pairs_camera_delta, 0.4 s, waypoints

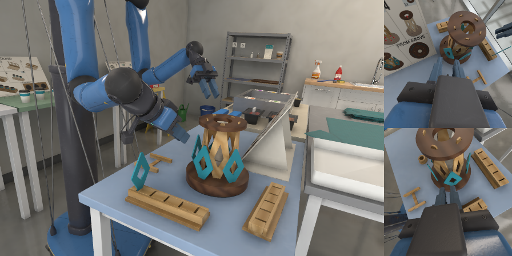R -28 22 643, 52 50 69, 67 27 -69, 13. L 75 -129 882, 29 87 -39, -88 9 -46, 28. Camera 409, 7 -95 -31

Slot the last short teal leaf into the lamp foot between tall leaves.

R: position x=-20 y=-16 z=-111 rotation rx=-3.9 ry=+35.1 rz=+15.2 grip=+17 | L: position x=-68 y=+71 z=-69 rotation rx=-4.1 ry=+20.7 rz=+6.3
